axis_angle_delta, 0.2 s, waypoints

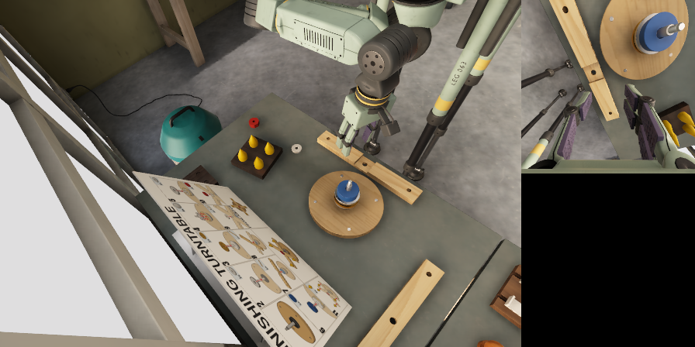R 513 85 109, 0 -7 -100, 94 -33 3, 53. Base. Camera 914 292 661, -27 -47 -84, -73 67 -14

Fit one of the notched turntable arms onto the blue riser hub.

position: -1.0 -0.7 -1.4; rotation: -0.01 0.05 1.00 9.0
base: 0.0 0.0 0.0
